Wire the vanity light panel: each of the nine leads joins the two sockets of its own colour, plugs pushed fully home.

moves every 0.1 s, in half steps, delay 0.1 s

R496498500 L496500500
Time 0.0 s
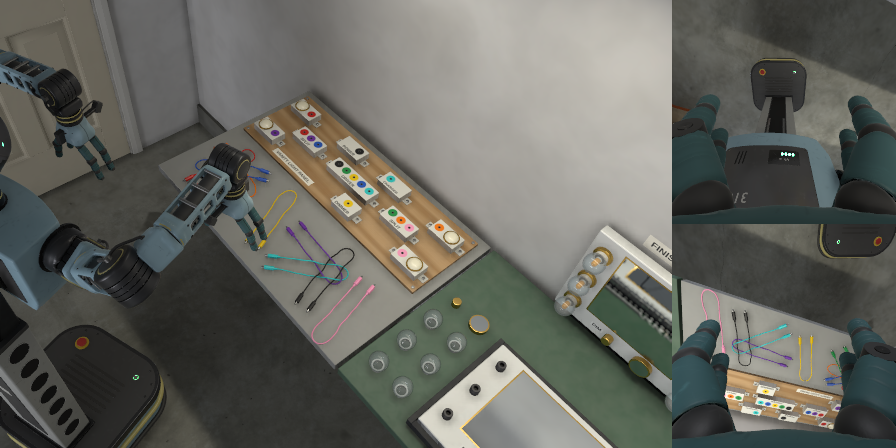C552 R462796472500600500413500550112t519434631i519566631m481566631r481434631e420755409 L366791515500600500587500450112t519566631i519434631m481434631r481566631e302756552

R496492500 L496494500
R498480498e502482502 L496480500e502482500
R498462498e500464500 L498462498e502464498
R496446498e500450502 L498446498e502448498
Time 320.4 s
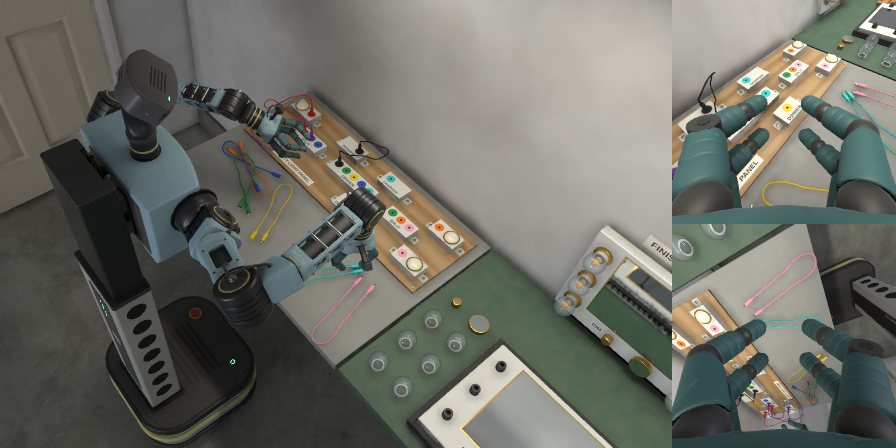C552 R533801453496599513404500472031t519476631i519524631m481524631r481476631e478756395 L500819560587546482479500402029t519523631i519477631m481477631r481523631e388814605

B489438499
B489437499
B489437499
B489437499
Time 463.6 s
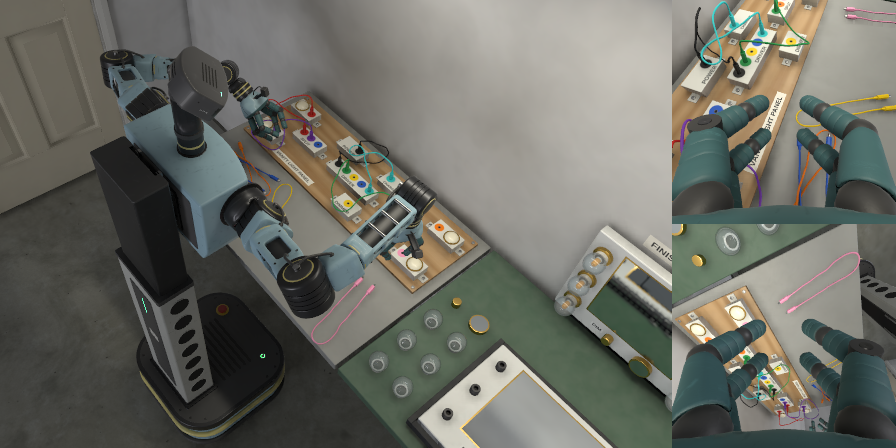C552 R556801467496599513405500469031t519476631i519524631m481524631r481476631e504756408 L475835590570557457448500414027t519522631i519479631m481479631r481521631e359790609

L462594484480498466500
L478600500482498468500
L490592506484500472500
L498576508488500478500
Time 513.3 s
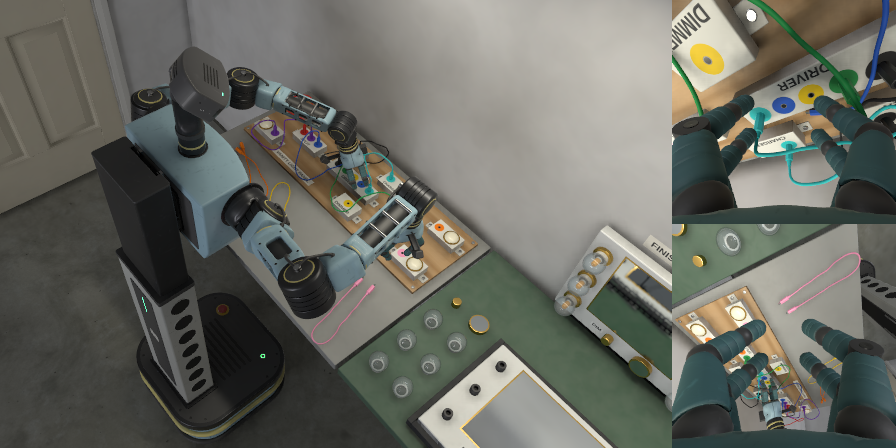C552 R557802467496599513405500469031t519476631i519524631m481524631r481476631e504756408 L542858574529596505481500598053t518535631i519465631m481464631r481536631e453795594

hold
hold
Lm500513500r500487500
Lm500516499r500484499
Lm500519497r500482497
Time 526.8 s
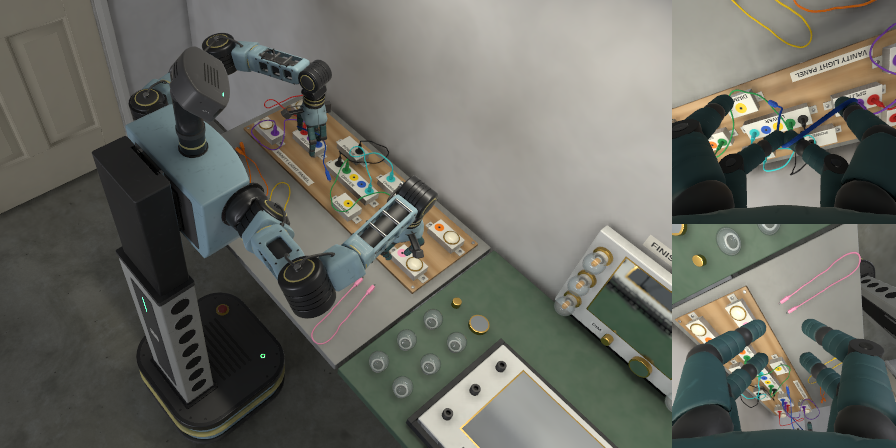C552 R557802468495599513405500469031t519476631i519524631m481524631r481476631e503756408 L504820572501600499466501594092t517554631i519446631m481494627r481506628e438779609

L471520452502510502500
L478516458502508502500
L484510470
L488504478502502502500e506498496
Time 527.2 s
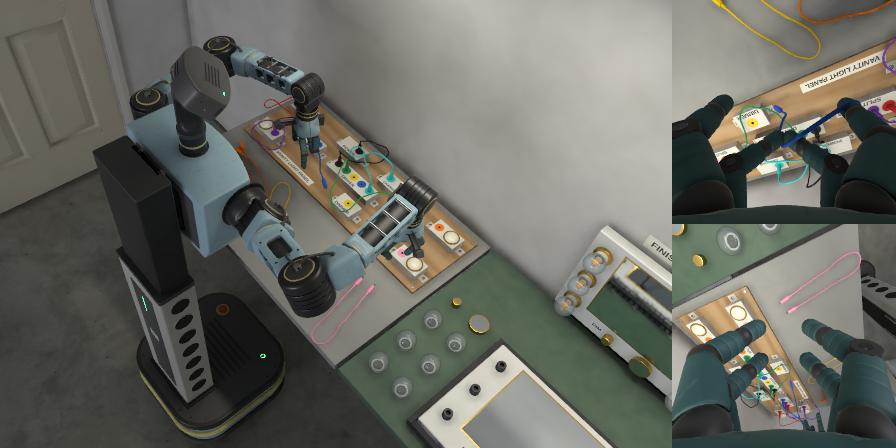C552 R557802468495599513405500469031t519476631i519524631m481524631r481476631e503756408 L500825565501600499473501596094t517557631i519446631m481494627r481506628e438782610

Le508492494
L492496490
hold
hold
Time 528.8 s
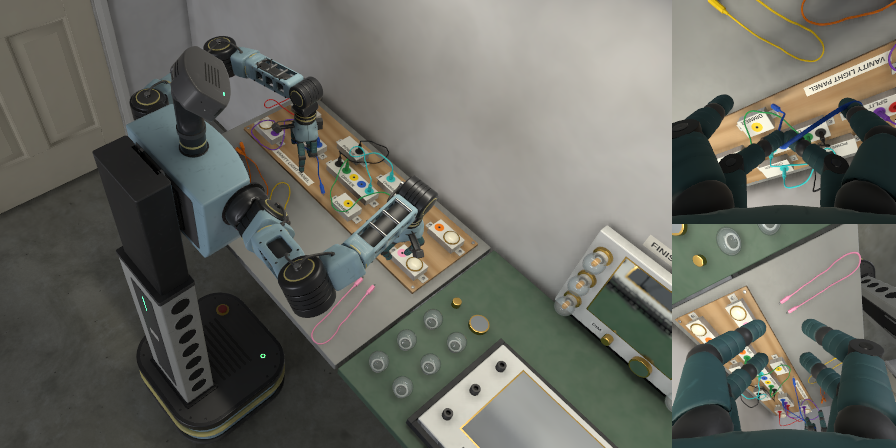C552 R557802468495599513405500469031t519476631i519524631m481524631r481476631e503756408 L500826564501600499475501597095t517558631i519446631m481494627r481506628e438782610

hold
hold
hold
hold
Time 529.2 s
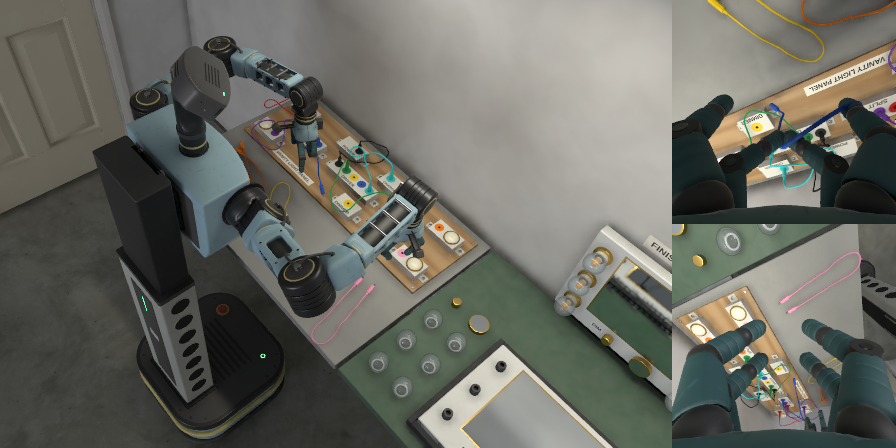C552 R557802468495599513405500469031t519476631i519524631m481524631r481476631e503756408 L500826564501600499475501597095t517558631i519446631m481494627r481506628e438782610

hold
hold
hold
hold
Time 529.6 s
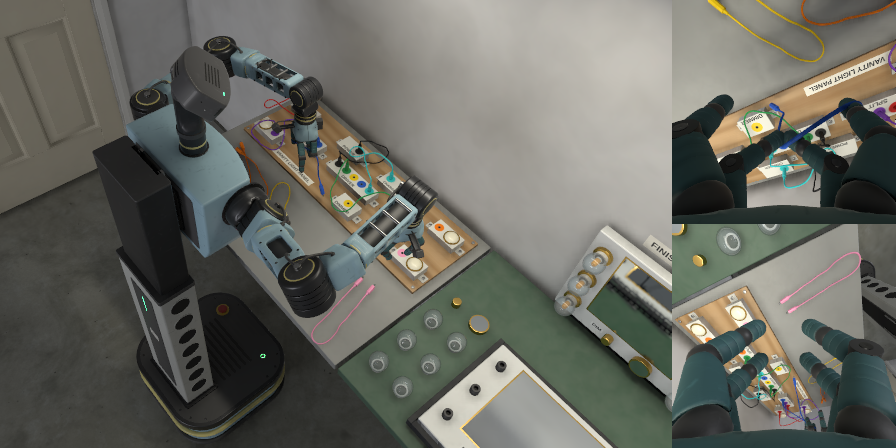C552 R557802468495599513405500469031t519476631i519524631m481524631r481476631e503756408 L500826564501600499475501597095t517558631i519446631m481494627r481506628e438782610

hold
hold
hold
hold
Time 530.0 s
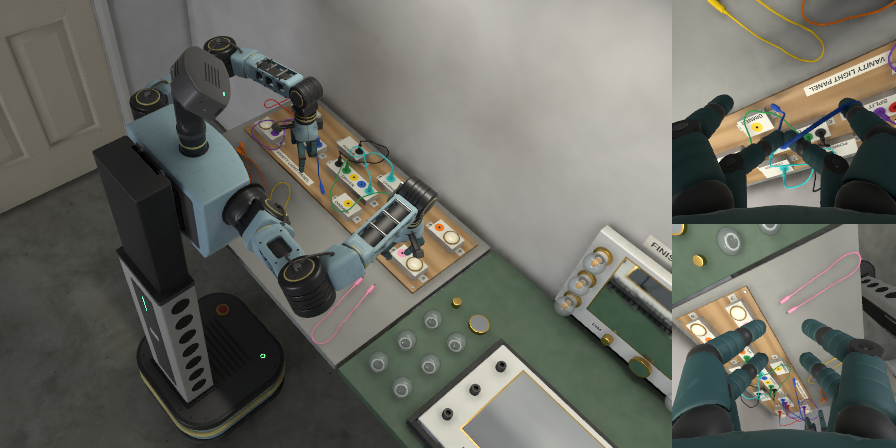C552 R557802468495599513405500469031t519476631i519524631m481524631r481476631e503756408 L500826564501600499475501597095t517558631i519446631m481494627r481506628e438782610

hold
L496492496502498502500
L496492496502502502500
L494494498504510502500
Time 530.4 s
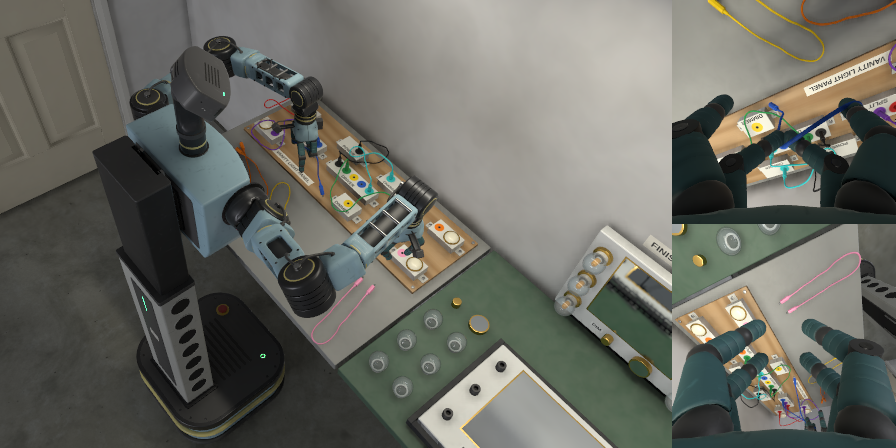C552 R557802468495599513405500469031t519476631i519524631m481524631r481476631e503756408 L500825564501600498476502597095t517558631i519446631m481494627r481506628e438782610

L494496500504520502500
L494496502504530502500
L496496506502536500500
L496498508502542500500
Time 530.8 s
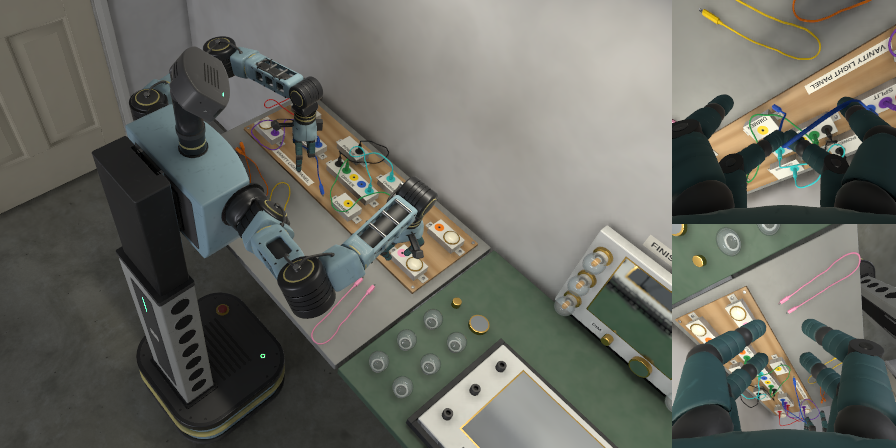C552 R557802467496599513405500469031t519476631i519524631m481524631r481476631e503756408 L499825564500600499489501599093t518556631i519446631m481494627r481506628e438782610

L498500510502544500500
L498502510502546500500
L500502508500546500500
L500504504500546500500
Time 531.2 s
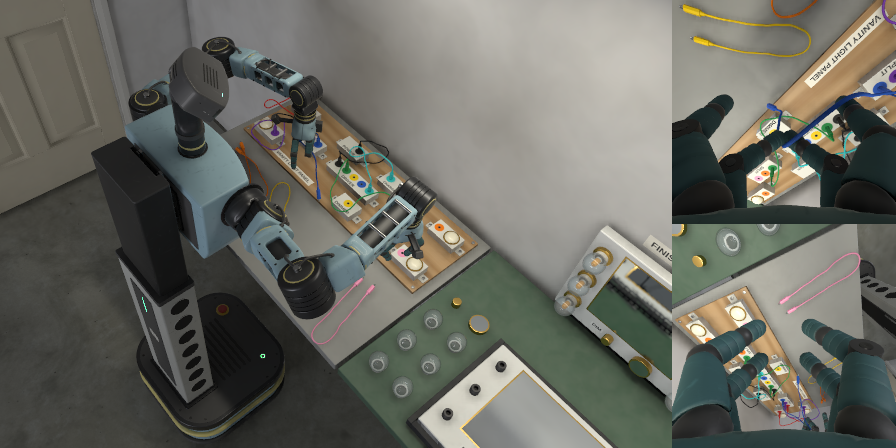C552 R557802467496599513405500469031t519476631i519524631m481524631r481476631e504756408 L499825565500600500516500599092t519554631i519446631m481494627r481506628e438782610

L500504500500546500500
L500504498500548500500e506496496
L500502496500548500500
L500502494500548500500
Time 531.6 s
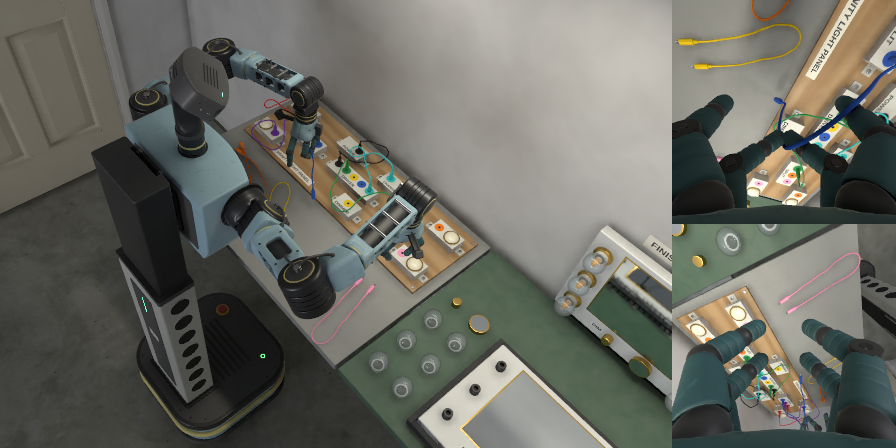C552 R557802467496599513405500469031t519476631i519524631m481524631r481476631e504755408 L500826565500600500546500589092t519554631i519446631m481494627r481506628e438782610

L500504492500546500500
L500506492500546498500r500491495
L500508490500548498500
L498510492500540498500
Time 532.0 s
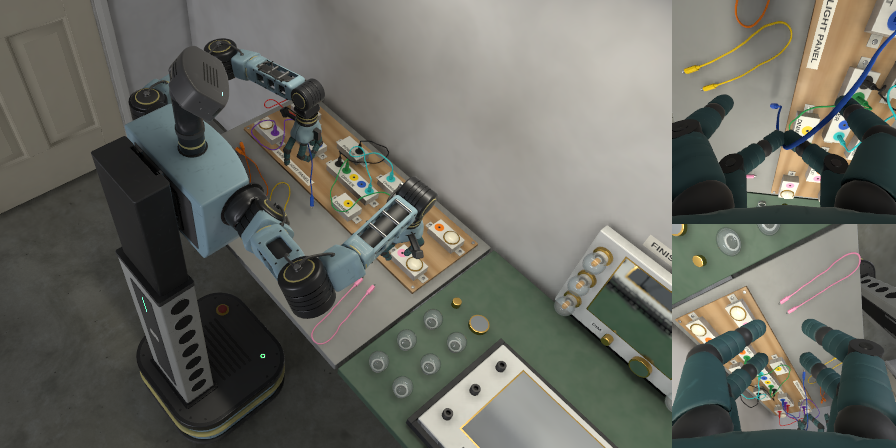C552 R557802467496599513405500469031t519476631i519524631m481524631r481476631e504755408 L500827564500600500567500575092t519554631i519446631m481494627r481506628e439783609

L498506494500526500500
hold
hold
hold
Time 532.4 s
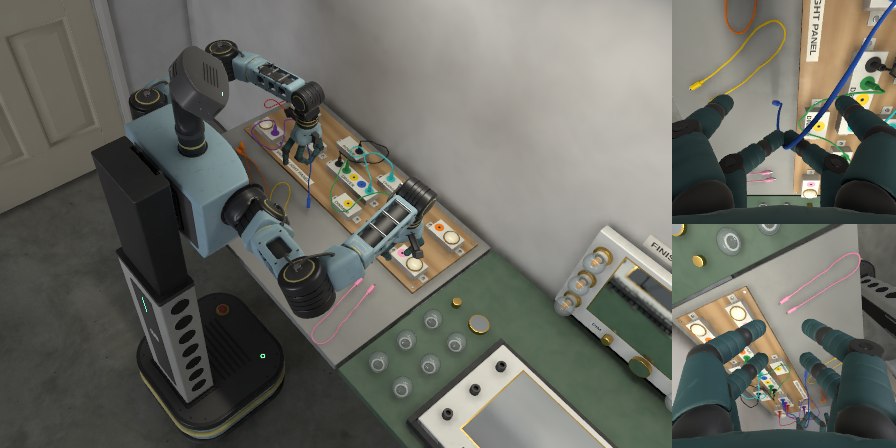C552 R557802467496599513405500469031t519476631i519524631m481524631r481476631e504755408 L500828563500600500577500564092t519554631i519446631m481494627r481506628e440784609

hold
hold
hold
hold
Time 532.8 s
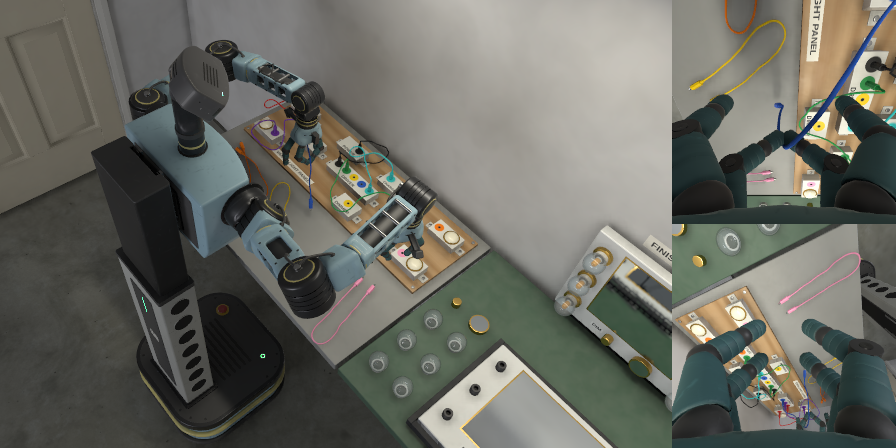C552 R557802467496599513405500469031t519476631i519524631m481524631r481476631e504755408 L500828563500600500577500564092t519554631i519446631m481494627r481506628e440784609

hold
hold
hold
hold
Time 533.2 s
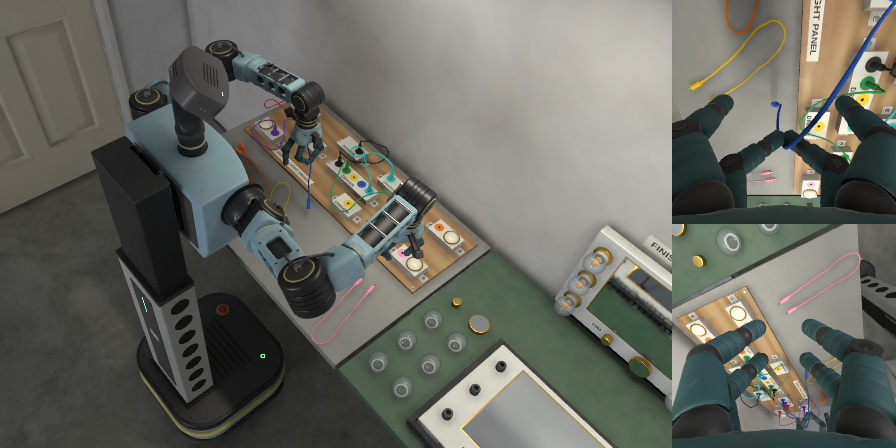C552 R557802467496599513405500469031t519476631i519524631m481524631r481476631e504755408 L500828563500600500577500564092t519554631i519446631m481494627r481506628e440784609

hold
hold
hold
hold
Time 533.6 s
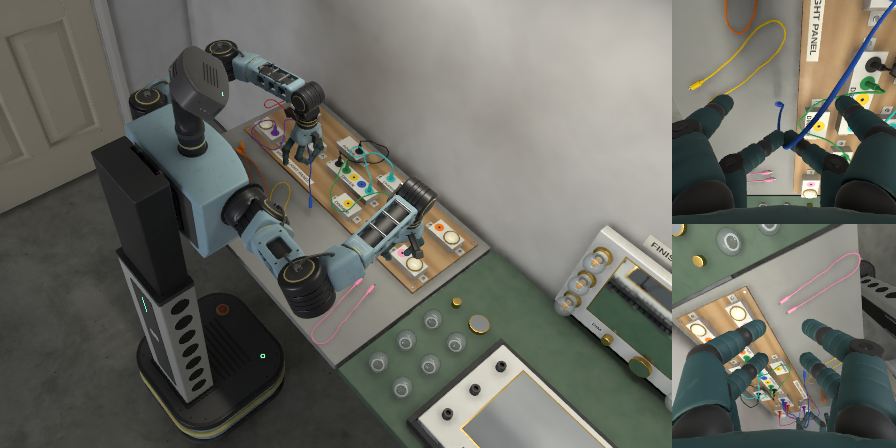C552 R557802467496599513405500469031t519476631i519524631m481524631r481476631e504755408 L500828563500600500577500564092t519554631i519446631m481494627r481506628e440784609

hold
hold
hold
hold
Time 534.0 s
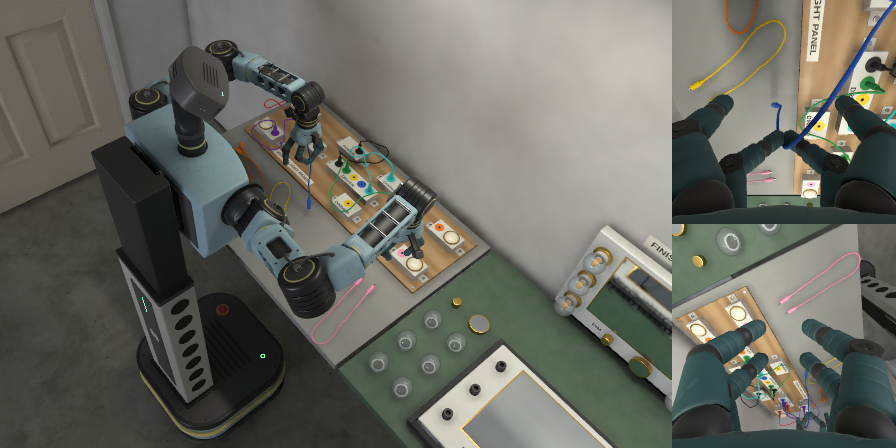C552 R557802467496599513405500469031t519476631i519524631m481524631r481476631e504755408 L500828563500600500577500564092t519554631i519446631m481494627r481506628e440784609

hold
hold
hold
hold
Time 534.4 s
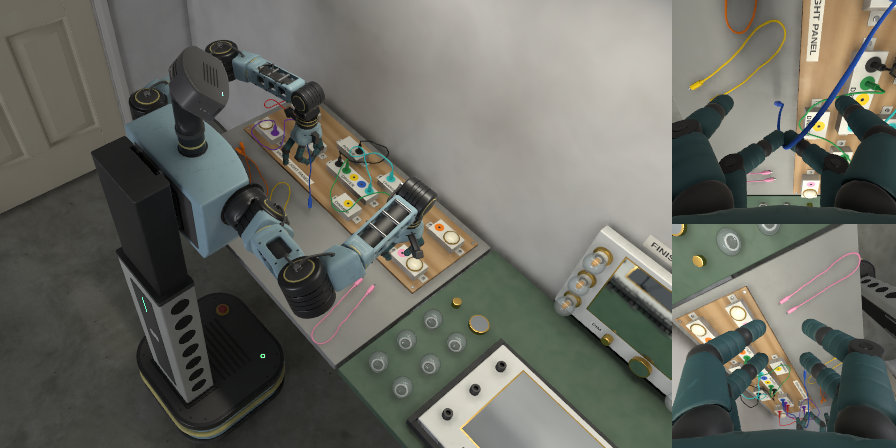C552 R557802467496599513405500469031t519476631i519524631m481524631r481476631e504755408 L500828563500600500577500564092t519554631i519446631m481494627r481506628e440784609

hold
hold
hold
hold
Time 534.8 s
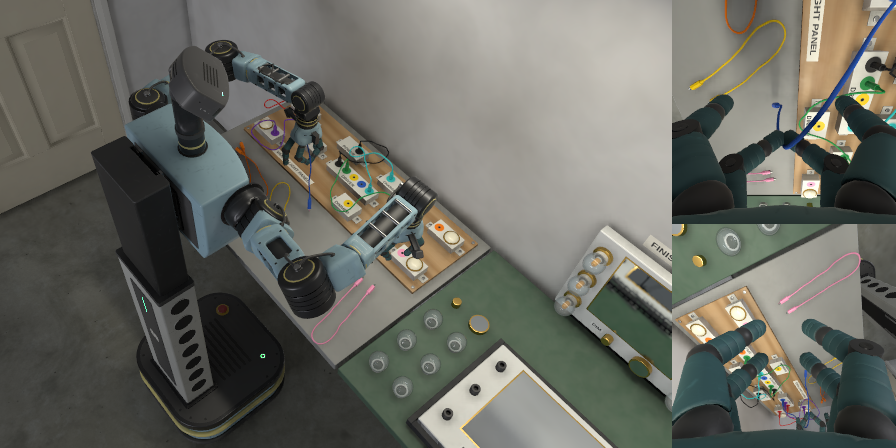C552 R557802467496599513405500469031t519476631i519524631m481524631r481476631e504755408 L500828563500600500577500564092t519554631i519446631m481494627r481506628e440784609

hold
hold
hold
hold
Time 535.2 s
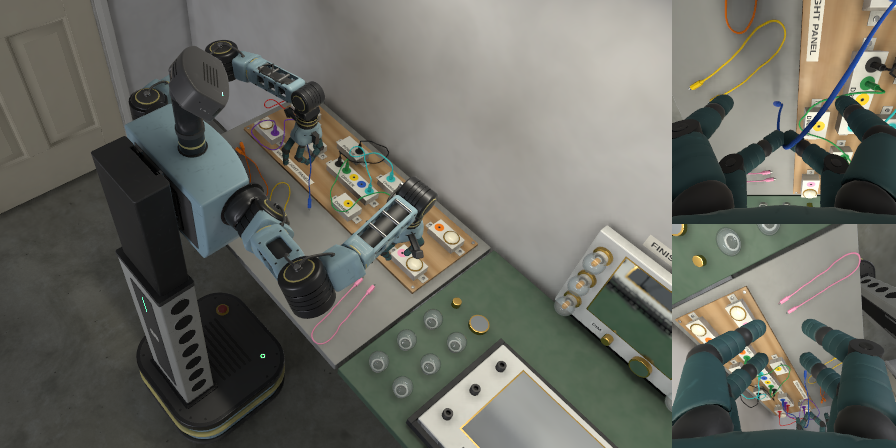C552 R557802467496599513405500469031t519476631i519524631m481524631r481476631e504755408 L500828563500600500577500564092t519554631i519446631m481494627r481506628e440784609

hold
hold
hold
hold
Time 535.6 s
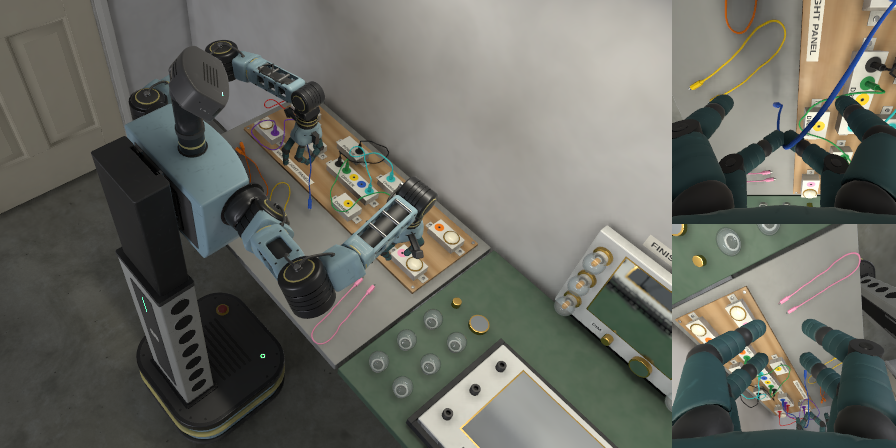C552 R557802467496599513405500469031t519476631i519524631m481524631r481476631e504755408 L500828563500600500577500564092t519554631i519446631m481494627r481506628e440784609

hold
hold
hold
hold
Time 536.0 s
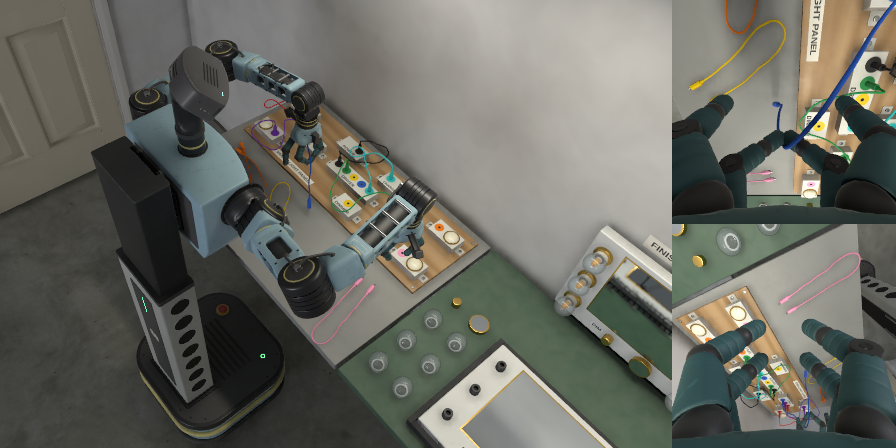C552 R557802467496599513405500469031t519476631i519524631m481524631r481476631e504755408 L500828563500600500577500564092t519554631i519446631m481494627r481506628e440784609

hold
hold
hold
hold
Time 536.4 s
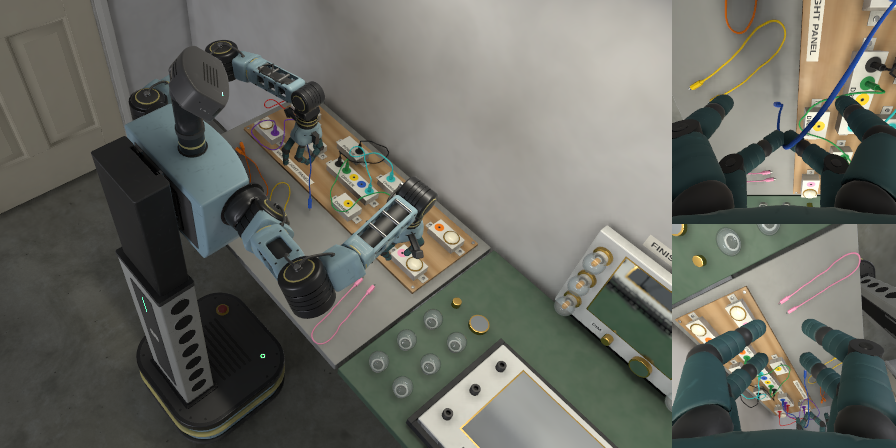C552 R557802467496599513405500469031t519476631i519524631m481524631r481476631e504755408 L500828563500600500577500564092t519554631i519446631m481494627r481506628e440784609

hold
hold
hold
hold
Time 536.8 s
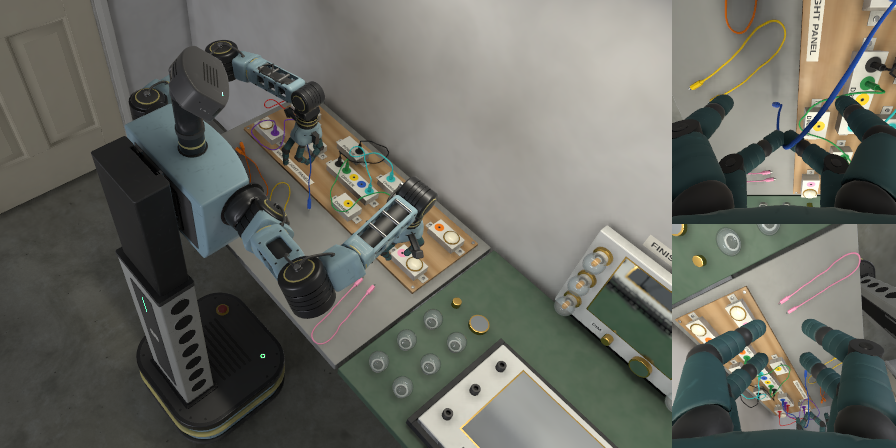C552 R557802467496599513405500469031t519476631i519524631m481524631r481476631e504755408 L500828563500600500577500564092t519554631i519446631m481494627r481506628e440784609

L494502498500504500500
L490506494500508500500
L482520492500516500500
L476536492500520500500
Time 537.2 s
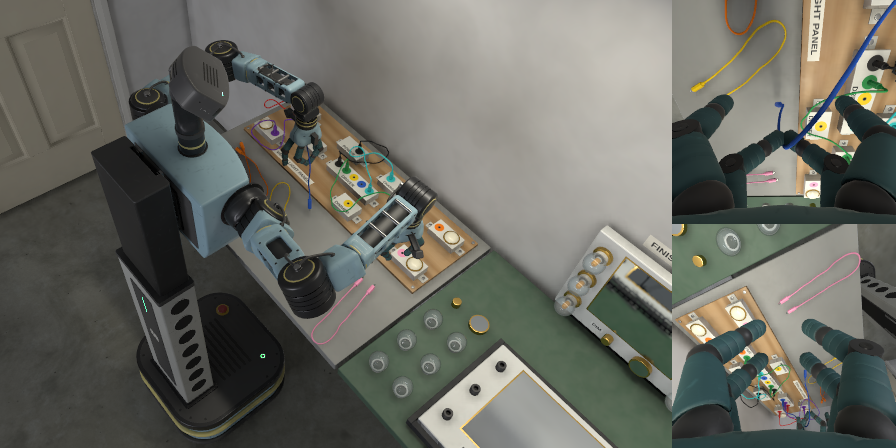C552 R557802467496599513405500469031t519476631i519524631m481524631r481476631e504755408 L500829563500600500579500562092t519554631i519446631m481494627r481506628e440784609

L468558504500518500500
L462576520500512498500
L454584537500506500500
L451582549500504500500
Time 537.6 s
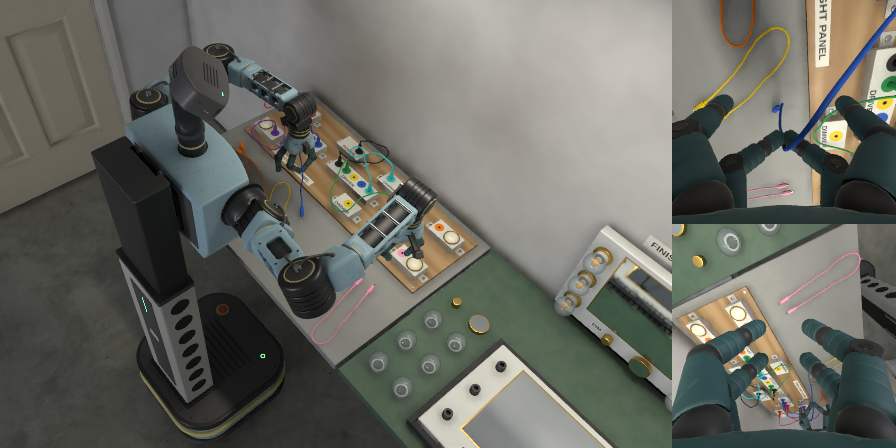C552 R557802467496599513405500469031t519476631i519524631m481524631r481476631e504755408 L494842565500600500584500554092t519554631i519446631m481494627r481506628e434790612

L449578555
L447574557
L449570555
L451566551
